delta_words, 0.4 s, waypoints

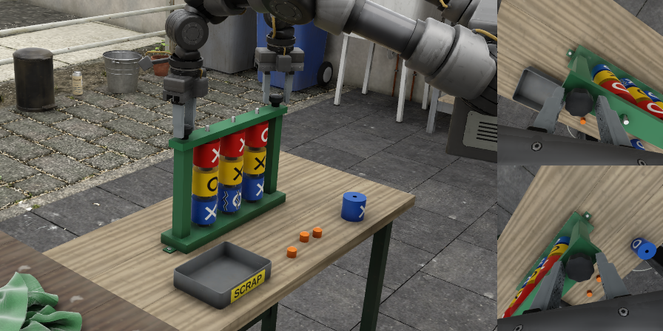R 99 505 1653, 0 100 0, 97 0 25, 41. L -104 505 1394, 0 100 0, 36 0 93, 41. Base. Camera 783, 2 38 92, 100 -6 0

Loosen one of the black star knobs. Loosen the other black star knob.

R up 1 cw 53 L right 0 cw 52 B500500500
